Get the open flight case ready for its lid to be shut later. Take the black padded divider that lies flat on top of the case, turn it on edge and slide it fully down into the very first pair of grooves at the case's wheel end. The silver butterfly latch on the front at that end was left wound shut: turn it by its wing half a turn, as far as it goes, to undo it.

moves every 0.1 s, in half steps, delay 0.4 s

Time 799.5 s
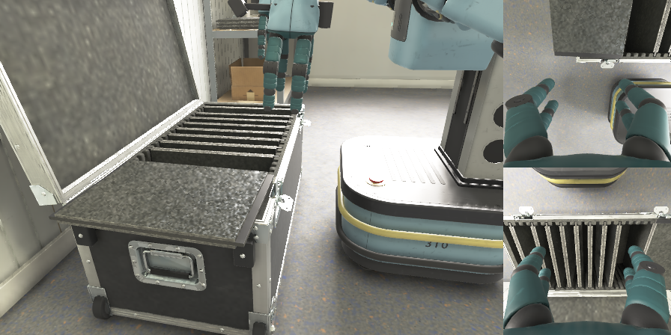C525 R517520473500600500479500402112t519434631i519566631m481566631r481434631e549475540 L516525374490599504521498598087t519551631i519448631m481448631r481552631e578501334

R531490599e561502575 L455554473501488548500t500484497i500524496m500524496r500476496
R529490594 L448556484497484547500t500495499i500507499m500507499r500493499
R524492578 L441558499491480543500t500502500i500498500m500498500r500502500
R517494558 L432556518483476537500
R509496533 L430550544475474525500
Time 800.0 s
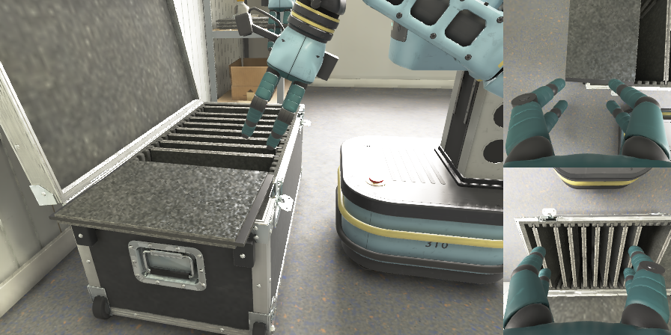C525 R523518494499600499479499402112t519434631i519566631m481566631r481434631e559476558 L507535366457590510518498598058t519537631i519463631m481463631r481537631e594519340

R505498515 L432540567469474515500e400484478
L442528578468478504500e362462472
L453518575465480497500e348462485
L462514570465482491500e350498525
L465512571461482485500e354538568
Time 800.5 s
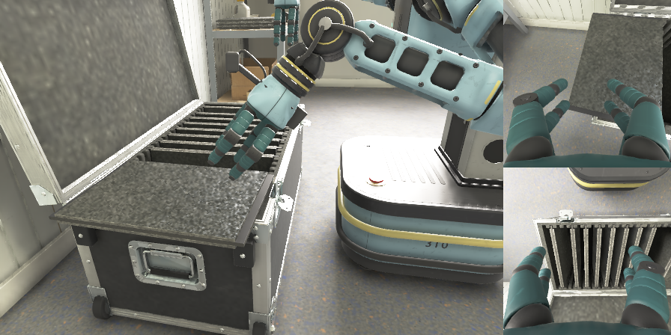C525 R527516507500600500479500402112t519434631i519566631m481566631r481434631e569477569 L491548370435575489499513599055t519536631i519464631m481465631r481535631e593525343

L466510581462484481500e363560601
L466508589461488477500e373554618
L472506587465492478500e384516602
L478504581471498482500e386452563
L485504562476498485500e388396531
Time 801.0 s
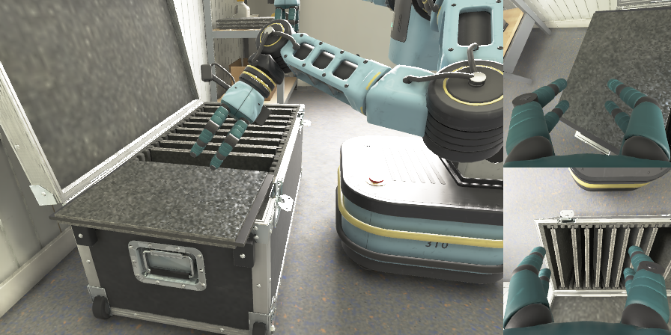C525 R527516507500600500479500402112t519434631i519566631m481566631r481434631e569477569 L483552384443573463488538592056t519536631i519464631m481464631r481536631e567525346

L488506546478496484500e394376531
L486512547474492479500e400378561
L484516560471492476500e407394601
L482516571466494473500e422418632
L481516576463496472500e444446647
